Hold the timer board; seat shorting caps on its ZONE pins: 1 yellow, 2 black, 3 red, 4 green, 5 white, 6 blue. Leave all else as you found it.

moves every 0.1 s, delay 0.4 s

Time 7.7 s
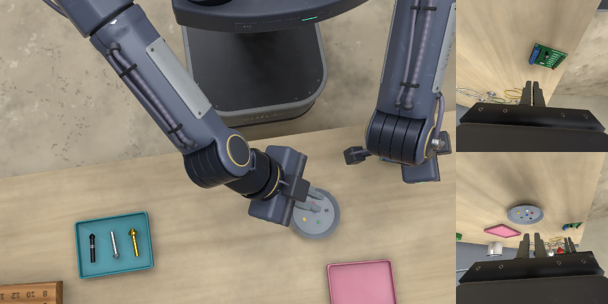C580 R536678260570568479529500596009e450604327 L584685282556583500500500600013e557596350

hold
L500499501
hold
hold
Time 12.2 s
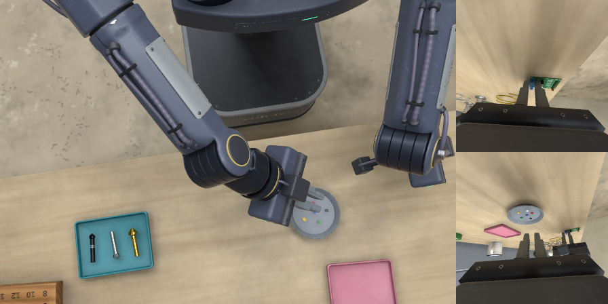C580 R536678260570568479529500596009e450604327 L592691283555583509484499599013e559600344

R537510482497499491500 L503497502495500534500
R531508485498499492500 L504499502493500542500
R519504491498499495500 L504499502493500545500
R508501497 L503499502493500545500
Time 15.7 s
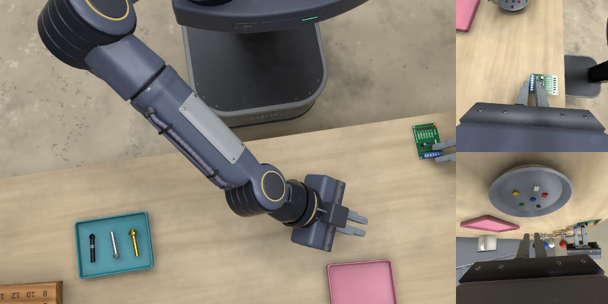C580 R556683250581555479526500597009e455620312 L594692283444583492485500599013e608602352

hold
L499500500
hold
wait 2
R499500500501500503500
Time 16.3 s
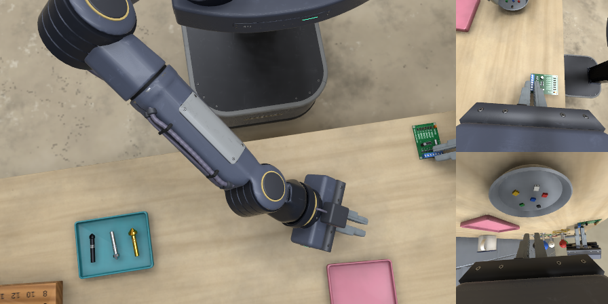C580 R556683250581555479526500597009e455620312 L594692283444583492485500599007e608602352

R497500499503500509500
R495500498506500521500
R492500497509501531500
R490497495510504535500
R487498494510510533500
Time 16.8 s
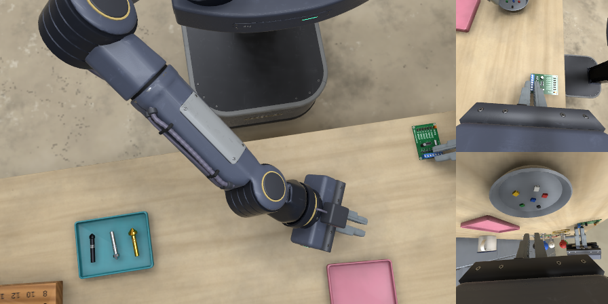C580 R555684250579558479526499597009e459617313 L594692283444583492485500599007e608602352

R486498494508523522500 L500500501
R487499494505535512500
R487499494503541505500
R487499494501543501500
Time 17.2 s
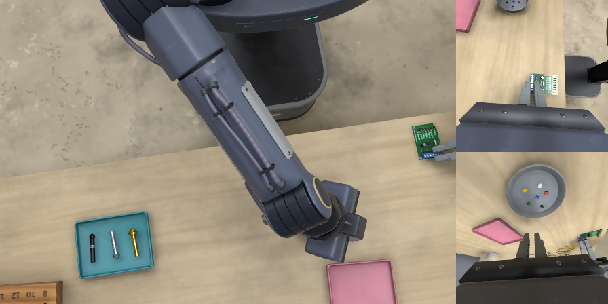C580 R552684248545588487530499595009e485610318 L594692283444583492485500599007e608602352

R487499495499543500500
R487499495499542500500
R488500494497541499500
R487500494493539499500
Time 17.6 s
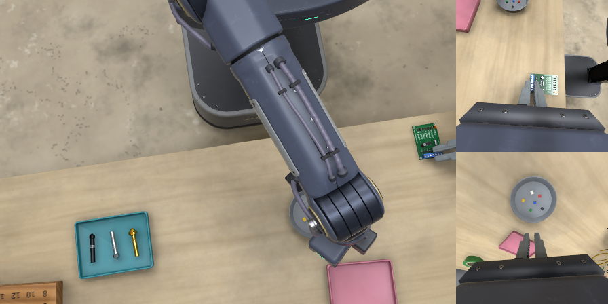C580 R546683245521595478575499566009e495607324 L594692283444583492485500599007e608602352

R487501494482528500500
R487500494470516502500
R488500495464506503500
R490501496465501504500
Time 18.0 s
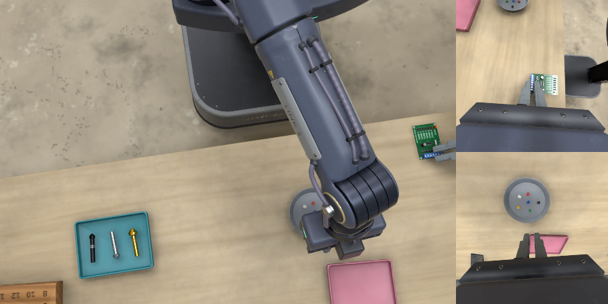C580 R541683242503594466600500509009e505606329 L594692283444583492485500599007e608602352

R494499499474499503500
R497497500485499502500
R497499500493500501500
hold
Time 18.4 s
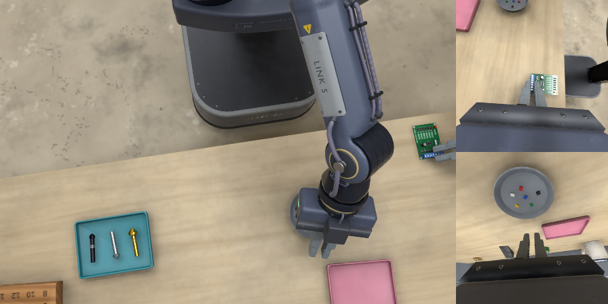C580 R535684239491570429599500487009e526606349 L594692283444583491485500599007e608602352

hold
hold
R499501501504500500500
R499501503510500499500
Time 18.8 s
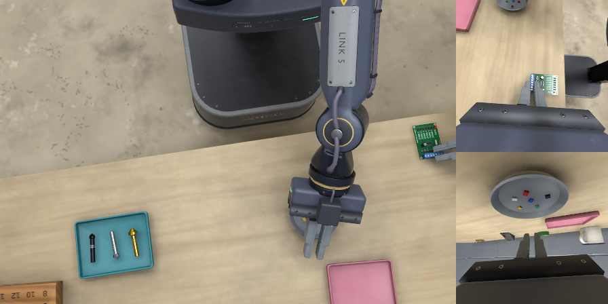C580 R534684238490554417599499488009e536613356 L594692283444583492485500599007e608602352

R498501505521500497500
R499500508531500496500e431470455
R498497510534497496500
R500497513534491497500
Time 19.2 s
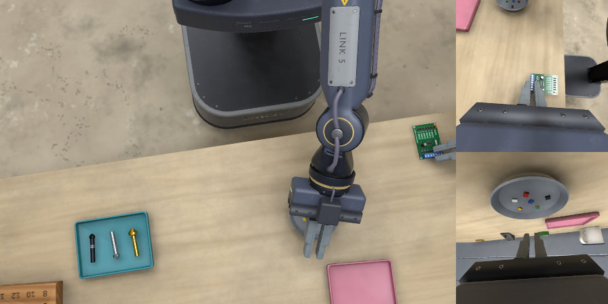C580 R534684238490558419599500488009e531609352 L594692283444583492485500599007e608602352

R499498513525479499500
R499500513513468500500
R499500513504468499500
R500500513499475499500
